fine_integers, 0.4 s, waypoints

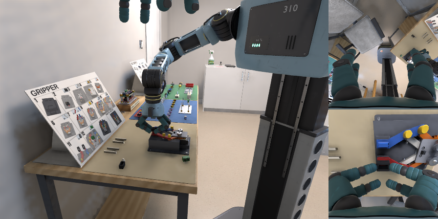R 396 -254 63, 0 0 -100, -77 64 0, 20, tips 19 -18 108, 19 18 109, -19 13 106, -19 -13 106. L 563 87 448, 0 0 -100, 0 -100 0, 112, tips 19 66 131, 19 -66 131, -19 -66 131, -19 66 131. Base. Camera 695 350 401, -47 -82 -33, -87 50 0
39565,-25426,6279,-13399,28399,-48,2002,1863,-1826,10842,1857,1796,10924,-1857,1290,10628,-1857,-1286,10621,56308,8665,44766,-31400,-15,50,11170,1857,6611,13104,1857,-6609,13103,-1857,-6608,13104,-1857,6615,13101,0,0,0

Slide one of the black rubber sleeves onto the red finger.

39579,-25467,5442,-13399,28400,-48,512,1863,-1435,10648,1857,1127,10590,-1857,1270,10612,-1857,-1265,10607,56355,8744,44751,-31410,-16,32,11170,1857,6611,13104,1857,-6609,13103,-1857,-6608,13104,-1857,6615,13101,7,1,4
